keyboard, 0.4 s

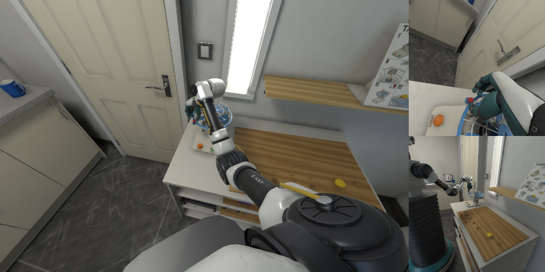R -51 504 584, 0 100 0, -79 0 61, 26, tips 15 26 124, 23 67 125, 6 67 125, -10 42 64, -21 39 59. Base. Head -26 47. Camera 705, 0 74 67, 100 -1 0

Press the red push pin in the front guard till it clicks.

> r9 x1 ring 0 -1 1
